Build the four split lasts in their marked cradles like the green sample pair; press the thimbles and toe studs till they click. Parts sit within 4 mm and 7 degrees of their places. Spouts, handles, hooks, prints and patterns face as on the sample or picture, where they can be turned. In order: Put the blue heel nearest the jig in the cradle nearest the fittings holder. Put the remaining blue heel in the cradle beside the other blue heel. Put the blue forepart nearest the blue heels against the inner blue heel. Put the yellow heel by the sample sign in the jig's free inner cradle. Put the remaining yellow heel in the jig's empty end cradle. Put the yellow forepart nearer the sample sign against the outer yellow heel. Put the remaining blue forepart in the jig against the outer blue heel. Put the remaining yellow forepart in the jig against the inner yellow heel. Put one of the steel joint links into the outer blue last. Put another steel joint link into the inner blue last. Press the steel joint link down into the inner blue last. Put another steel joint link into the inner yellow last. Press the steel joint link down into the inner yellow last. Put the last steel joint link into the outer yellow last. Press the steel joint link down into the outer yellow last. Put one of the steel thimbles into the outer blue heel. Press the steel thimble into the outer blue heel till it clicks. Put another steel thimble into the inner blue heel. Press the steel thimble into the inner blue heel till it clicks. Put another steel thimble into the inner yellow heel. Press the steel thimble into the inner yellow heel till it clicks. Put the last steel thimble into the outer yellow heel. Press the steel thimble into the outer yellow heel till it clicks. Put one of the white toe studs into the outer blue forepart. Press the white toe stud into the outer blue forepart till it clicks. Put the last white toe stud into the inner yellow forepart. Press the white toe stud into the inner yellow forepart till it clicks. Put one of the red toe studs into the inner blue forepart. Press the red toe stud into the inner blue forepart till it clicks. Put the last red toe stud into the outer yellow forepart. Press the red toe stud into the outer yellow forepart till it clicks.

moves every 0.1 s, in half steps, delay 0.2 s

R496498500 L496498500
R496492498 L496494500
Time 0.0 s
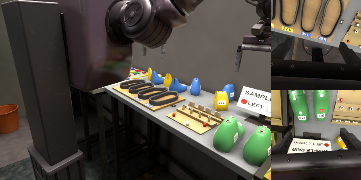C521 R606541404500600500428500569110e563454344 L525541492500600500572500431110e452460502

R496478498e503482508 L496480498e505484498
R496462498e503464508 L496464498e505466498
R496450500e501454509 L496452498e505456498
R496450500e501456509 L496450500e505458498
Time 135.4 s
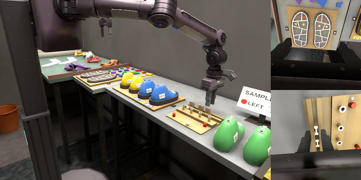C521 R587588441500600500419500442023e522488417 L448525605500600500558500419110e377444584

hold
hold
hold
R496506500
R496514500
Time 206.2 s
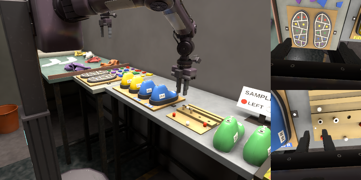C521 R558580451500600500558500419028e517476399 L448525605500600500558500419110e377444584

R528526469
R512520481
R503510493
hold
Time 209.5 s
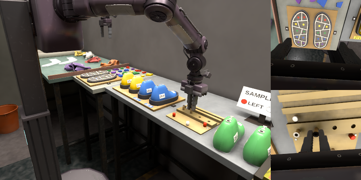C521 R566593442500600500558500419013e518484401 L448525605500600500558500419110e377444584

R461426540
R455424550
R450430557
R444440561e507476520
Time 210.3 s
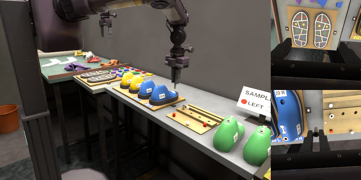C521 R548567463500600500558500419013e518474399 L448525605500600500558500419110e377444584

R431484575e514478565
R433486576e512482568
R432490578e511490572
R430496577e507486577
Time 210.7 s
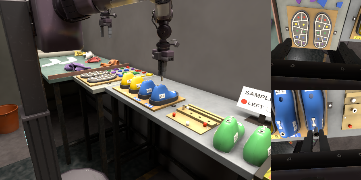C521 R534563480500600499558499419013e520470410 L448525606500600500558500419110e377444584

R430500577e501480585
R433504576e497488588
R433506576
R434508574
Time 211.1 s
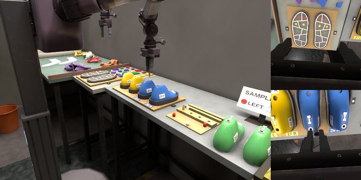C521 R519562498500600499558499419013e522466427 L448525606500600500558500419110e377444584

R438508569
R446506560
R461504542
R475502524
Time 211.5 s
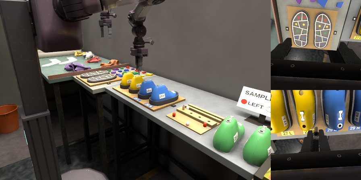C521 R505564514500600499558499419013e520467445 L447525606500600500558500419110e377444584

R490500509
hold
hold
hold
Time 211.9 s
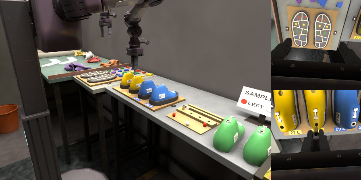C521 R500565520500600500558500419013e518469453 L447525606500600500558500419110e377444584

hold
hold
R500498496
R500498494
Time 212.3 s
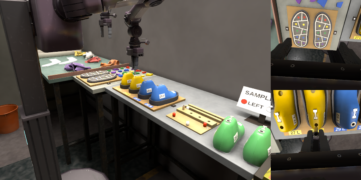C521 R501565519500600500558500419013e518469453 L447525606500600500558500418110e377444584

hold
hold
hold
hold
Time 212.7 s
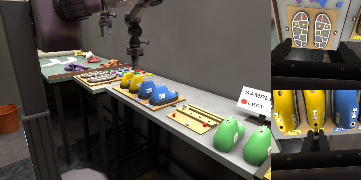C521 R501565519500600500558500419013e518469452 L447525606500600500558500419110e377444584

R499502497
R501504498502500501500
R502508496
R502510496504500502500
R501510498
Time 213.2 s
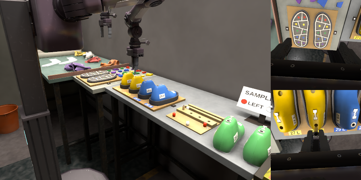C521 R501566519500600500558500419013e518469452 L447525606500600500558500419110e377444584

R501508498502498501500
R499508497
R499510497
R499510497
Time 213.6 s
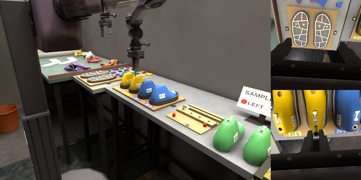C521 R501568519499600502559502419013e518471451 L448525606500600500558500418110e377444584

R499510497
R499510497
R500510496
R500510496
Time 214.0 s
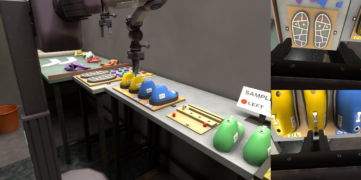C521 R501571520499600502559502419013e518472452 L447525606500600500558500419110e377444584

R499508497
R499508497
R499510497e497498507
R500510496e497500507
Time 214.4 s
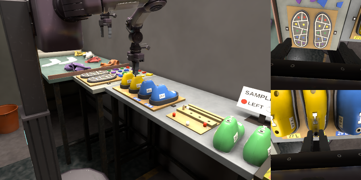C521 R501573520499600502559502419013e518473452 L447525606500600500558500419110e377444584

R499508497
R499508497
R500508496
R500504496
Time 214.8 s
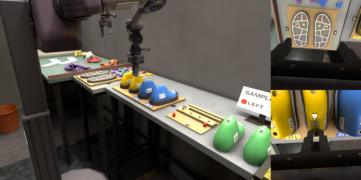C521 R501575520499600502559502419013e518474453 L447525606500600500558500419110e377444584

hold
R499500497
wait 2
R499498497502500501511
hold
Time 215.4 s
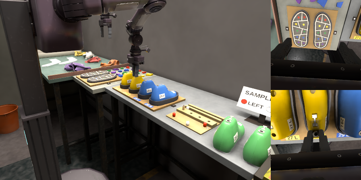C521 R501576519499600502559502419013e518474453 L447525606500600500558500418110e377444584

hold
hold
hold
hold
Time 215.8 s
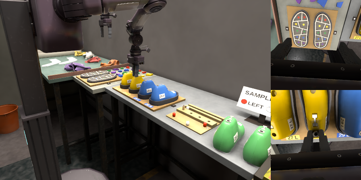C521 R501576519499600502559503419017e518474453 L447525606500600500558500419110e377444584

R500494496
R500484496
R504480491498500499500
R512486481496500498500
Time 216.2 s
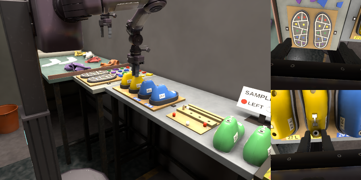C521 R501575519499600502559503419024e518474453 L447525606500600500558500419110e377444584

R514498478497500497500
R509512484
R503520493
R500522496
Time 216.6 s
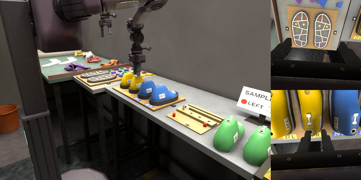C521 R504574516500600501559500419024e519473451 L447525606500600500558500419110e377444584

R499520497
R499524497
R500528496
R500528496
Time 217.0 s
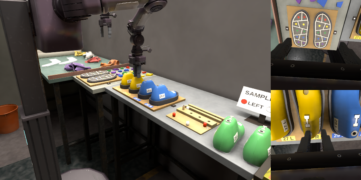C521 R504576516500600501559501419024e519474451 L447525605500600500558500418110e377444584

hold
hold
hold
R500516496
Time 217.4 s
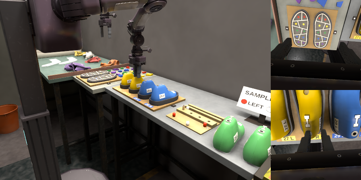C521 R504576516500600502559502419024e519475451 L447525605500600500558500418110e378444584

R500504494
R504488491
R511476483
R525472461
R540478441500500500504
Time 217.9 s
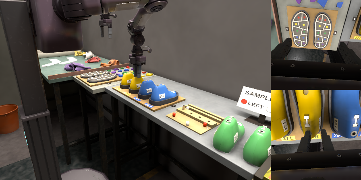C521 R504576516500600501559501419024e519474450 L448526606500600500558500419110e377445584

R555486426e511482433
R566490421
R568496422
R566502421
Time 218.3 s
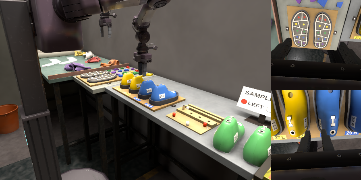C521 R513571505500600500559500419024e522470438 L447525606500600500558500419110e377444584

R567504420
R567504420
R565506419
R565508419500502500500e492502453
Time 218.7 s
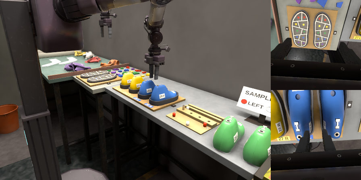C521 R528571488500600501559501419028e522470421 L448525606500600500558500419110e377444584

R566512421e492512457
R565518423e492524457
R561530424
R558540429
